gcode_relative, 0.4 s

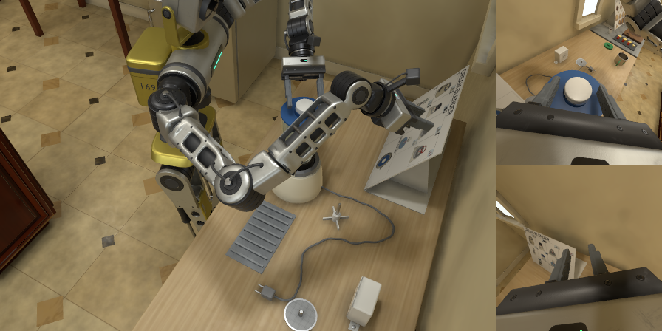R 626 -197 444, 80 32 -51, 36 -93 0, 34. L 368 -80 343, 22 -84 -50, -97 -25 1, 70. Base. Camera 400 -886 1047, -15 62 -77, 98 21 -1

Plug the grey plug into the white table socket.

T1 G91 G1 X-14.4 Y-15.9 Z-20.8 A-1.5 B3.7 C-1.9 S40.8
T2 G91 G1 X-0.4 Y7.3 Z15.8
